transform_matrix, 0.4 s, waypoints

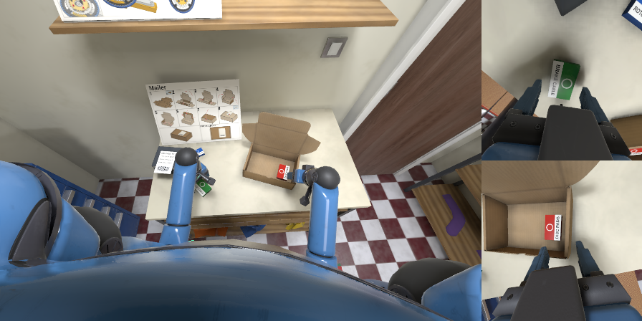R 464 -172 106, 42 15 -90, 6 -99 -14, 55. L 399 244 49, 0 0 -100, 82 -57 0, 77. Base. Head 8 60. Camera 104 22 825, 49 6 -87, 14 -99 1
right matrix: 0.907 0.060 0.418 0.464 -0.004 -0.989 0.151 -0.172 0.422 -0.138 -0.896 0.106; gripper: 0.055
left matrix: 0.572 0.820 0.000 0.399 0.820 -0.572 0.001 0.244 0.001 0.000 -1.000 0.049; gripper: 0.077
base: 0.000 0.000 0.000
head: 0.138 1.048

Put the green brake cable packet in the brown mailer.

right matrix: 0.911 0.053 0.410 0.464 -0.006 -0.990 0.140 -0.172 0.413 -0.130 -0.901 0.106
left matrix: 0.585 0.811 -0.007 0.400 0.811 -0.585 -0.001 0.246 -0.005 -0.005 -1.000 0.015
head: 0.137 1.048
